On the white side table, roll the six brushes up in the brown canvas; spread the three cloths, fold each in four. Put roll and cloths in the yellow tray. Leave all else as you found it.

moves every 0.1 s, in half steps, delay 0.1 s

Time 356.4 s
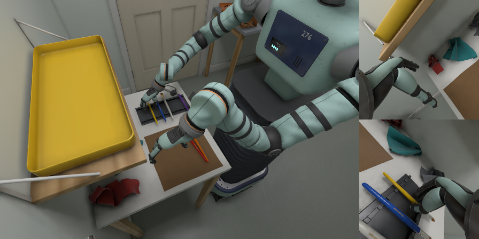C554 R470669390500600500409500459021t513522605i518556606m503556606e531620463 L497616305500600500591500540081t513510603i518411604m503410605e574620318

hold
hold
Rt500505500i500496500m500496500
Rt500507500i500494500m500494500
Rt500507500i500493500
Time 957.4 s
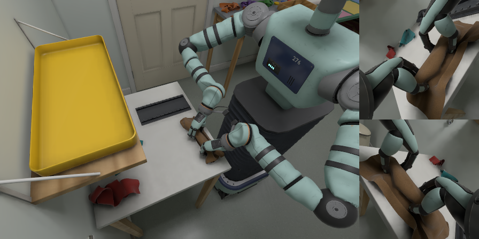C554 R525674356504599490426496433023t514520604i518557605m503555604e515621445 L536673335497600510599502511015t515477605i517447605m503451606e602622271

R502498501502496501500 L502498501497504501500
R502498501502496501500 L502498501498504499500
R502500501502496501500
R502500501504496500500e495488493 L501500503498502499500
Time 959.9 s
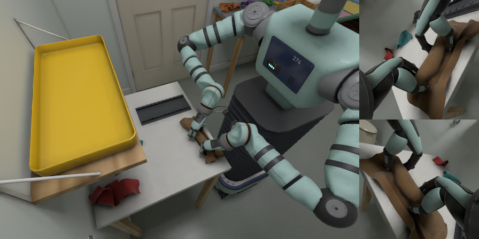C554 R525673356505600495429500429023t514520604i518558605m503554604e513618444 L536673335499600507600500506014t515477605i517448605m503452606e601620271

R499490502499500502500 L500492500
R501488503 L500490500499500502500
R502488501499498502500 L500488500
R500486500i500497500m500499501 L500488500i500501500
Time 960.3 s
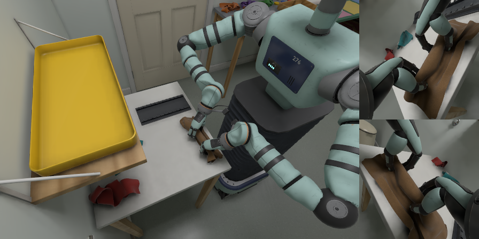C554 R525672356504600495429499429019t513523604i518555605m503554604e513617444 L535672334499600507600501506007t514472604i517450604m503455605e601619271

R500484500499500502500m500499500 L500486500499502502500
R500482500498500504500t500502500m500498500 L498484499498500504500t500498499m500501500
R498480499496500503500i500498500 L498480499500500504500i500502500
R496476500496500503500m500498500 L496476498500500504500
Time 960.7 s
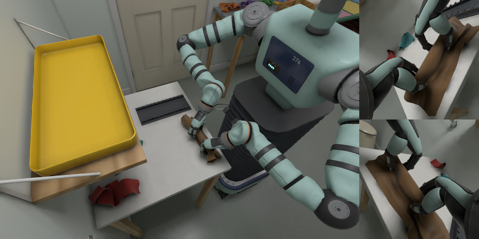C554 R525669356503600494430498429017t513524603i518553605m503553605e512616444 L535669334498600506600502505005t514470603i517450604m503456604e601618270

R494474499496500504500t500503500i500497499 L494474499500500504500
R493472496496500504500m500498500 L492472498499500506500
R493470496496500504500 L493470496499500506500
R493468496496500504500 L493470496501500507500i500501500
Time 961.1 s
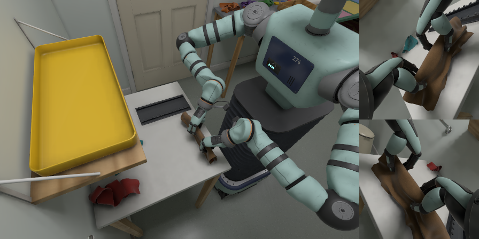C554 R523664355500600491430494429014t513525604i518552605m503551605e512614445 L533664333494600506600506505005t514470603i517450605m503457605e600616269

R493468496496500504500t500503499i499498500 L493470496501500507500t499499500
R492472498496500504500m500499500e493484501 L492472498499500506500e494484495
R492476498496500504500i500497500e493484501 L494474499499500506500
R496480498496500504500 L496480498500500504500t500499500i500501500
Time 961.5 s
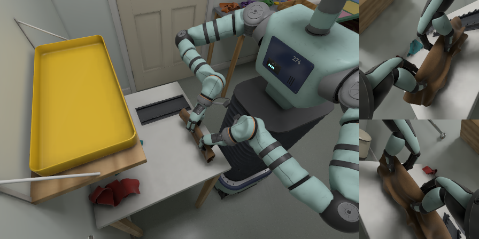C554 R521658354497599487430489429012t513526604i517552605m503550604e510611445 L531658332489599506599511505005t513471603i517450605m503457605e600613268

R498484499 L496484498500500504500t500500501
Rt500503500 Li501500500
R502494501
Rm500499500 Li500501500
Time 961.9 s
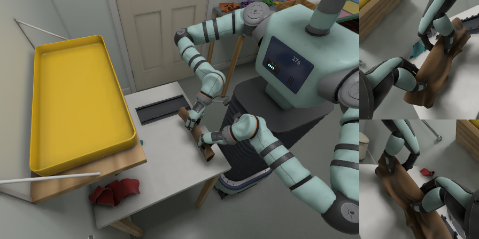C554 R520655353495599486430486430012t513526604i518551605m503549604e510610445 L530655332486599506599514506006t513472604i518450605m503457605e600612268

Rt500504499i500496499 L502496501m500501501
hold
Rm500499500
Lm500502500
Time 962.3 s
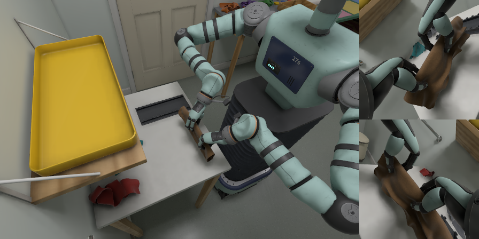C554 R520655353495599486430486430010t514527604i518551605m503548604e510610445 L530655332486599506599514505007t513472605i518449606m503457605e600612268

hold
hold
hold
Li500502500
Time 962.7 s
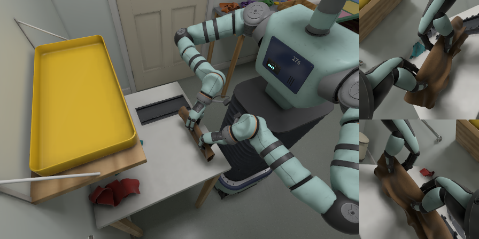C554 R520655353495599486430486430010t514527604i518551605m503548604e510610445 L530655332486599506599514506006t513472605i518449606m503458606e600612268

hold
Lt499498499
hold
Li500502499
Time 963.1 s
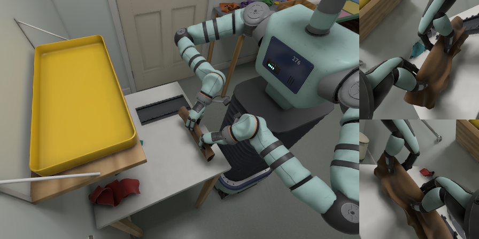C554 R520655353495599486430486430010t514527604i518551605m503548604e510610445 L530655332486599506599514506006t513472605i518450606m503459606e600612268

hold
hold
hold
hold
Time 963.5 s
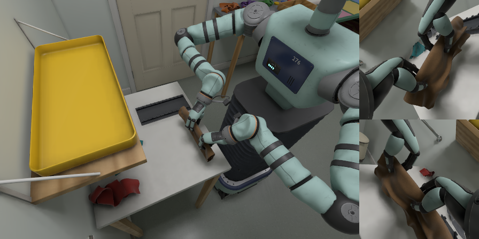C554 R520655353495599486430486430010t514527604i518551605m503548604e510610445 L530655332486599506599514506005t513472604i518450605m503459606e600612268

hold
hold
hold
B501500500
B503500500
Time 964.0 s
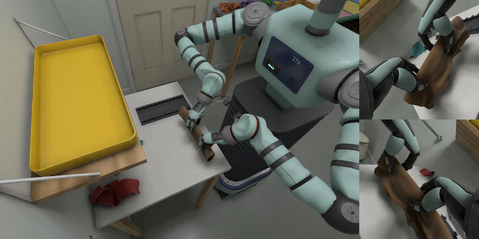C554 R520655353495599486430486430010t514527604i518551605m503548604e510610445 L530655332486599506599514506005t513472604i518450605m503459606e600612268

B504500500
B506500500
B507500500
B508500500
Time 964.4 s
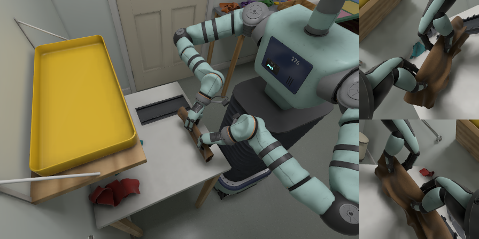C554 R518655353495599486430486430010t514527604i518551605m503548604e508610444 L528655331486599506599514506005t513472604i518450605m503459606e598612267

B509500500
B510500500
B510500500
B510500500
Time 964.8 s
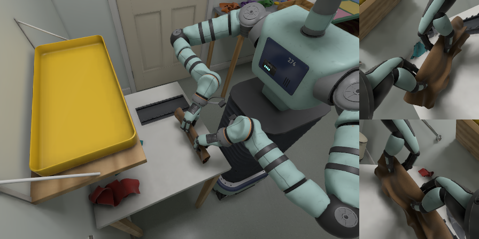C554 R515655351495599486430486430010t514527604i518551605m503548604e504610443 L525655330486599506599514506005t513472604i518450605m503459606e595612265

B510500501
B509500501
B509500500
B508500500
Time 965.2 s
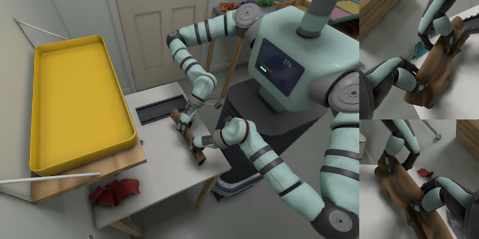C554 R511655349495599486430486430010t514527604i518551605m503548604e500610441 L521655328486599506599514506005t513472604i518450605m503459606e591612263

B506500500
B505500500
B504500500
B503500500
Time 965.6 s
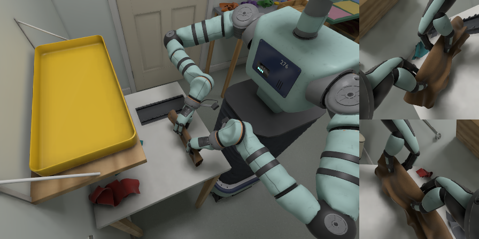C554 R508655348495599486430486430010t514527604i518551605m503548604e498610440 L518655326486599506599514506005t513472604i518450605m503459606e588612262

hold
B502500500
B504500500
B505500500
